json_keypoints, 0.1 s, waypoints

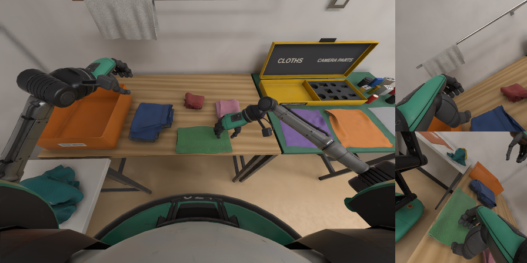R 406 -130 47, -1 6 -100, 2 100 6, 46, tips 15 16 124, 21 77 126, 4 78 125, -12 78 121, -28 80 109. L 485 244 277, 45 -17 -88, -89 1 -46, 46, tips 15 -16 124, 21 -77 125, 4 -78 125, -13 -78 122, -27 -80 109. Base. Head 0 54. Camera 93 0 570, 54 0 -84, 0 -100 0
{"right": {"points": [407.9, -137.4, 167.0, 405.8, -163.2, 45.2, 406.9, -97.3, 49.1], "thumb": [15.2, 16.3, 124.2], "index": [21.0, 77.0, 125.6], "middle": [4.0, 77.5, 125.0], "ring": [-12.1, 77.9, 121.2], "little": [-27.6, 79.5, 108.8]}, "left": {"points": [430.7, 264.0, 381.8, 455.7, 243.9, 261.5, 514.5, 243.5, 292.0], "thumb": [15.2, -16.3, 124.2], "index": [20.9, -77.1, 125.0], "middle": [3.6, -78.1, 125.3], "ring": [-12.6, -77.9, 121.5], "little": [-27.5, -80.3, 109.2]}, "base": [0.0, 0.0, 0.000], "head": [-0.001, 0.948]}

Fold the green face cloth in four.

{"right": {"points": [408.3, -137.1, 165.2, 407.2, -162.5, 43.3, 406.7, -96.6, 47.5], "thumb": [15.4, 16.0, 124.2], "index": [21.0, 76.7, 125.6], "middle": [4.1, 77.6, 125.0], "ring": [-12.1, 78.1, 121.2], "little": [-27.7, 78.7, 108.8]}, "left": {"points": [433.1, 267.7, 384.5, 459.3, 247.6, 264.5, 517.7, 247.2, 295.6], "thumb": [15.4, -16.1, 124.2], "index": [20.9, -76.7, 124.9], "middle": [3.7, -78.1, 125.2], "ring": [-12.5, -77.6, 121.5], "little": [-27.5, -80.5, 109.2]}, "base": [-0.3, 0.6, 0.000]}
